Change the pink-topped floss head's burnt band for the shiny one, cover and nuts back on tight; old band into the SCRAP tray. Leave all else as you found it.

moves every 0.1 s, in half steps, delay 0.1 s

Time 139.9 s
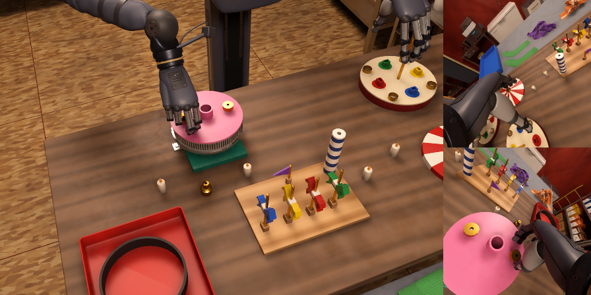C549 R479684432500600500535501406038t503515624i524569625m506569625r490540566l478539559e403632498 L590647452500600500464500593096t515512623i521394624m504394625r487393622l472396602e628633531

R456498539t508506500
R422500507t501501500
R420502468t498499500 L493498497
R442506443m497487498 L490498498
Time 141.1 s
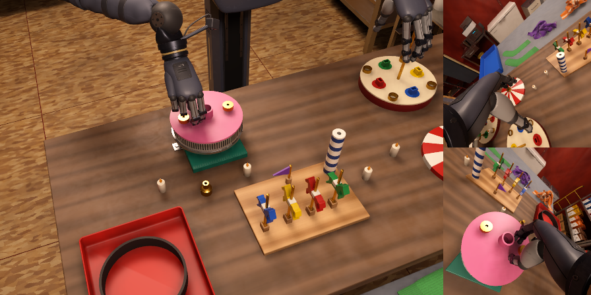C549 R479684438500600500535500407029t516525624i524569625m506569625r490540566l478539559e401633501 L592647452500600500464500593096t515512623i521394624m504394625r487393622l472396602e629634532

R421502466t498499500 L492498499
R439506446m497487497
R480508462i496497500m499488497 L489498495
R537506501i498496499m500497499
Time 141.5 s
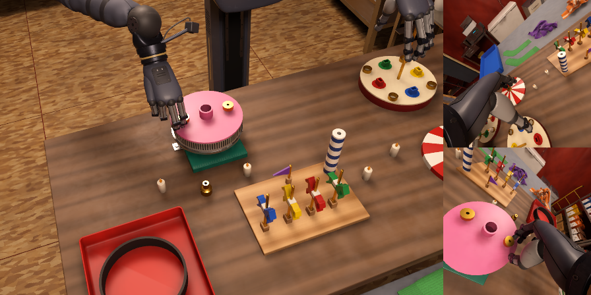C549 R468684432500600500536500407030t515525624i524571626m507569625r490540566l478539559e396638506 L592647453500600500464500593096t515512623i521394624m504394625r487393622l472396602e629634532

R546500514i500499500m500501501
R527498508 L511502505
L505500504
R498500499m500501500 L497498501
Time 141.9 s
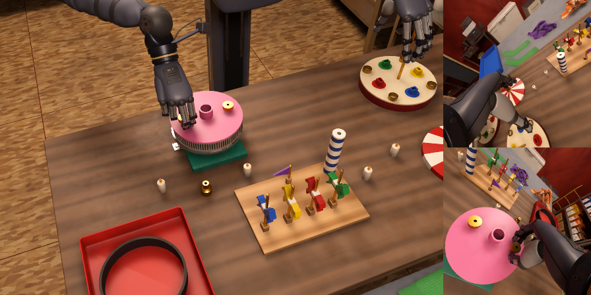C549 R475684434500600500535500406029t515525624i524569625m507569625r490540566l478539559e399636503 L592647452500600500464500593096t515512623i521394624m504394625r487393622l472396602e628634531

Rt500503500i500495500m500495500
R500500500t500510500 L500500500
Ri500494500m500495500
Rt500499500i500494500m500494500
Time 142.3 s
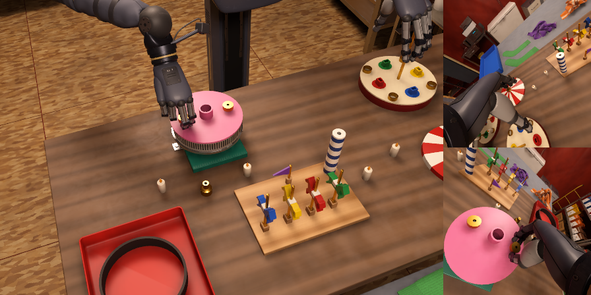C549 R475684434500600500535500406022t515528625i524565626m507565626r490540566l478539559e399635502 L591647452500600500464500593096t515512623i521394624m504394625r487393622l472396602e629634531

Rt501506498i499497499m500496498
Rt502519494i498492497m499490496r500500498l501500498
Rt503532487i497487495m499486493r500500497
Rt503534486i498486495m499486493l501500497
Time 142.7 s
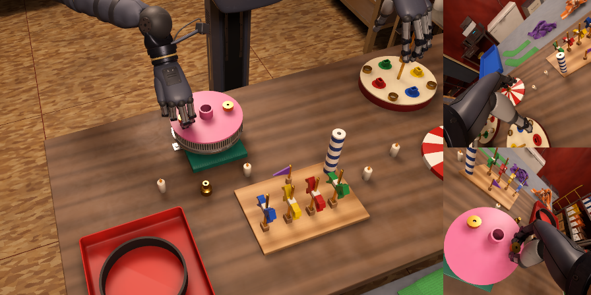C549 R475684434500600500535500406018t516529624i523562625m506563625r490540565l479539558e399635502 L591647452500600500464500593096t515512623i521394624m504394625r487393622l472396602e629634532

R500498500500502500500t503534486i498485495m499484493r500500497
R499498497500512500500t503533486i498485494r500500497l500500498e503488497
R499498497500524500500l500500498
R498498499500538500500r500500497l500500498
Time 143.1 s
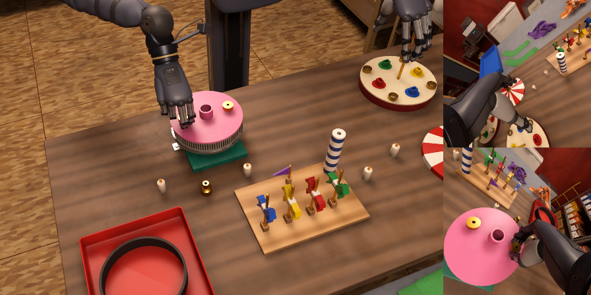C549 R475684434500600500530500405017t515530624i524561625m505563625r490540561l479540555e400635502 L591647452500600500464500593096t515512623i521394624m504394625r487393622l472396602e629634532

R498500499500550500500
R498500499499558502500i497487495m500483492r500501497l500501498
R496498498499560502500
R495498498500560500500t511532486m499481491r500501498l500501498
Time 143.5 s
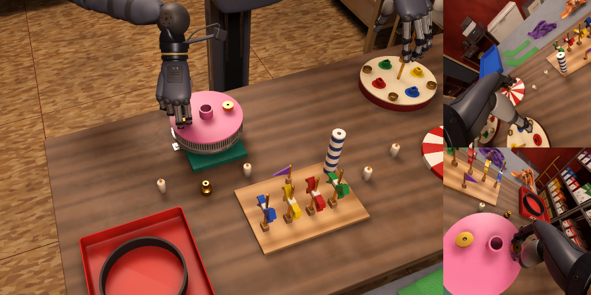C549 R475684434500600500494500400016t509531624i524559624m507565626r490541558l478540553e404631498 L591647452500600500464500593096t515512623i521394624m504394625r487393622l472396602e629634532

R494498499500558500500e539472467
R493498501501548503500t515532486i498491496m498479490r500501499l500501499
R493498501501536503500t517532486
R493498501500522500500
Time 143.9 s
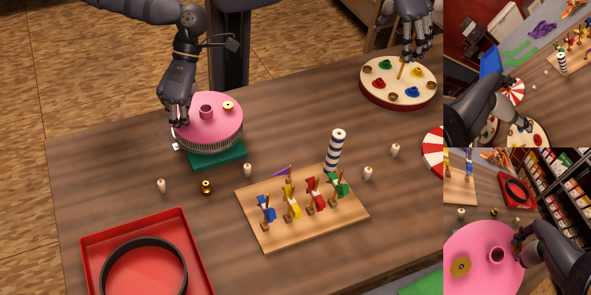C549 R476684433500600500460500408014t505532623i524558624m508565626r490542557l478541551e411626491 L591647452500600500464500593096t515512623i521394624m504394625r487393622l472396602e629634532

Rt519531487r499501499
hold
Rt521531487i497491497
R499500502500500500500
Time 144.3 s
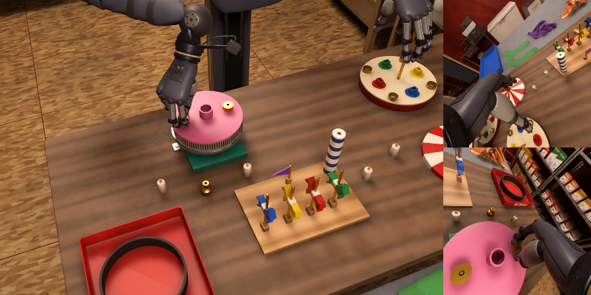C549 R475684433500600500455500411015t506532623i524558624m509565626r490542556l478542551e413626490 L591647452500600500464500593096t515512623i521394624m504394625r487393622l472396602e629634532

Rt522530487
R497500501
Rt521531486m496478489
hold
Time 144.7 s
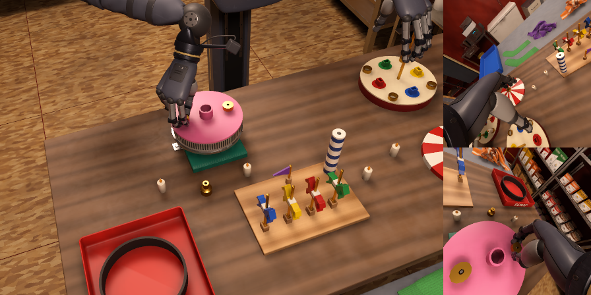C549 R475684434500600499456500410016t510531624i524559624m509565626r490542556l478542551e413626490 L591647452500600500464500593096t515512623i521394624m504394625r487393622l472396602e629634531

R500500500500500500500
Rt518531486i497489495m501482491
hold
hold
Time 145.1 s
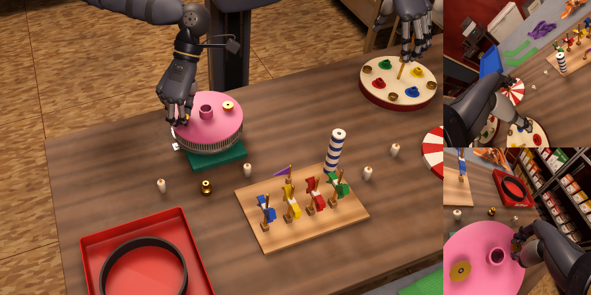C549 R475684434500600499457500410016t513531624i524560625m505564625r490542556l478542551e412626490 L591647452500600500464500593096t515512623i521394624m504394625r487393622l472396602e629634531

Rt514524491i497491497m500486494
Rt505508498i499497499m499495498
Rt500499500i500501500m499500500
Rt500498500i500502500m500502500
Rt500497500i500504500m500503500
Rt501497500i500504500m500504500
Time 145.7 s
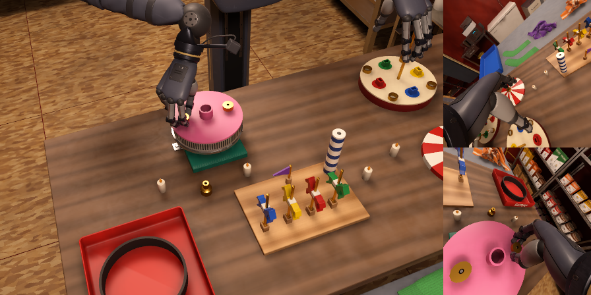C549 R475684433500600499457500410020t512528624i525561624m505566626r490542556l478542551e413626490 L591647452500600500464500593096t515512623i521394624m504394625r487393622l472396602e629634532

Rt502495500i499507501m501505500r500500503l501498502
Rt502497500i499505501m501502500r500499504l501497503
R500498500t502496500i499506501m501502500r500498507l501498505
R497488501500502500500t501489500i500512500m501509500r500500504
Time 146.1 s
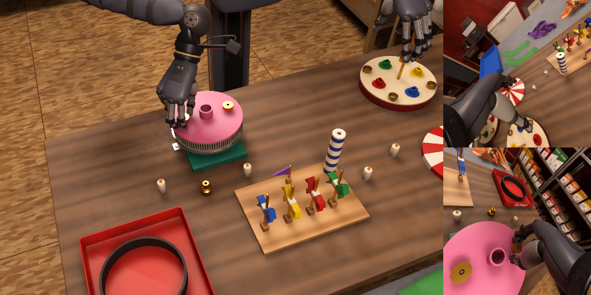C549 R476684433500600500456500410030t514524624i524568625m506571626r490542559l479540553e413626490 L591647452500600500464500593096t515512623i521394624m504394625r487393622l472396602e629634532

R493472501502504501500t501486500i500515500m500514500r500500504l500500503
R490454502502502501500
R489442504500494500500r500500502l500500502
R479442508500482500500r500500502
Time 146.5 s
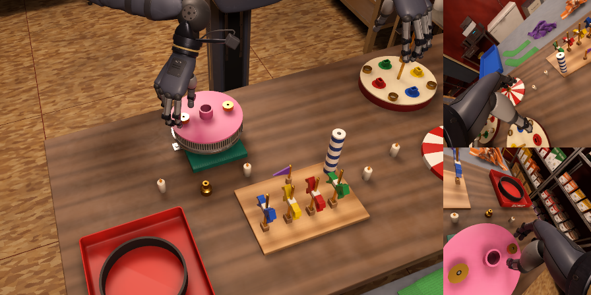C549 R474679434500600500455500411056t515511624i524583626m506583626r490541564l478539557e412625490 L591647452500600500464500593096t515512623i521394624m504394625r487393622l472396602e629634532

R466448511500474500500l501500502
R455454513500468500500r500499501
R451460515500462500500
R449462516500460500500
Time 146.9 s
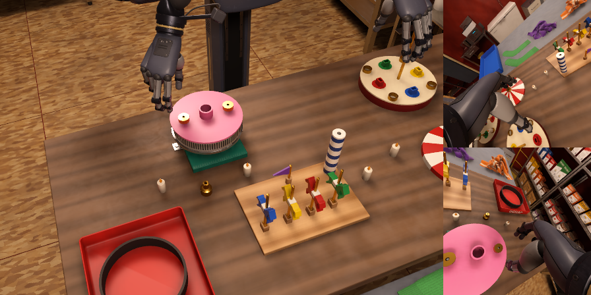C549 R468667436500600500471500404060t515509624i524584625m506585626r490541566l479539559e404627498 L591647452500600500464500593096t515512623i521394624m504394625r487393622l472396602e629634532

R451460515500462500500
R452462514500464500500
R457466513500466500500
R466474511499472502500
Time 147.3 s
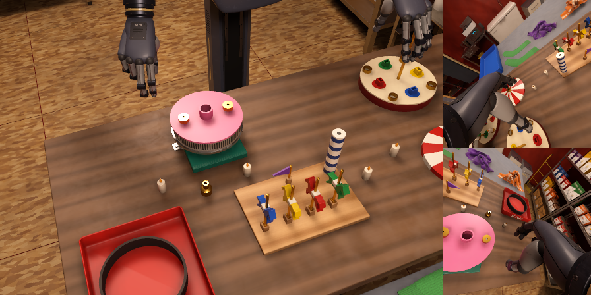C549 R457659439500600500499500400060t515509624i524584625m506585626r490540566l479539560e395636509 L591647452500600500464500593096t515512623i521394624m504394625r487393622l472396602e629634532

R479482508499482502500
R490492502
R497498501502498501500
R500500500
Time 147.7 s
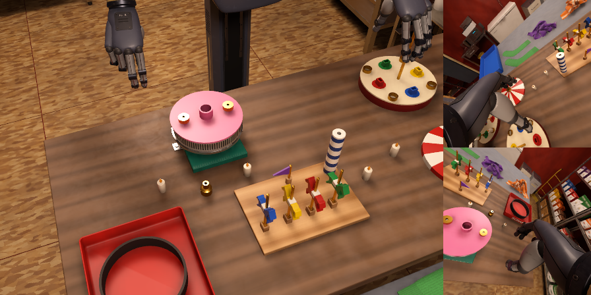C549 R452655441500600499513499401060t515509624i524584625m506585626r490540566l479539560e392639513 L591647452500600500464500593096t515512623i521394624m504394625r487393622l472396602e629634532

R500500500500500500500
hold
hold
hold
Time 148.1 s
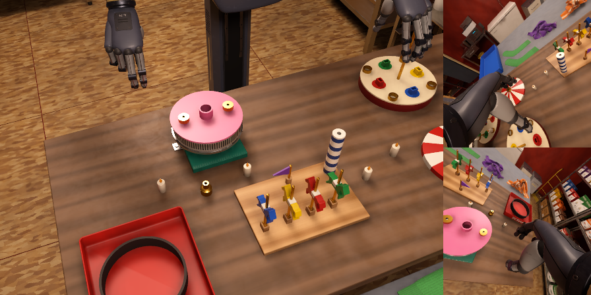C549 R452655441500600500513500401060t515509624i524584625m506585626r490540566l479539560e393639513 L591647452500600500464500593096t515512623i521394624m504394625r487393622l472396602e629634532

hold
hold
hold
hold
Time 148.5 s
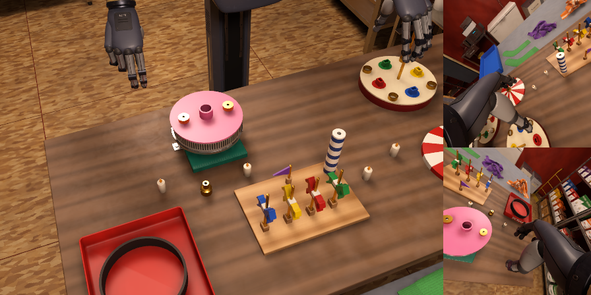C549 R452655441500600500513500401060t515509624i524584625m506585626r490540566l479539560e392639513 L591647452500600500464500593096t515512623i521394624m504394625r487393622l472396602e629634532

hold
hold
hold
hold
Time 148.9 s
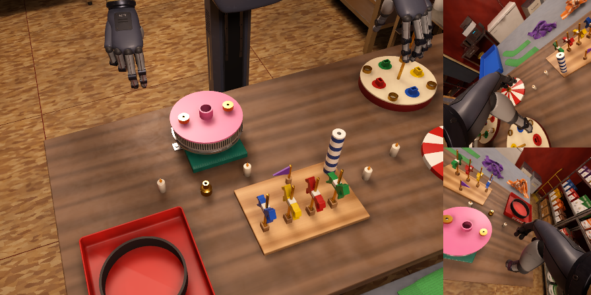C549 R452655441500600500513500401060t515509624i524584625m506585626r490540566l479539560e392639513 L591647452500600500464500593096t515512623i521394624m504394625r487393622l472396602e629634532

done
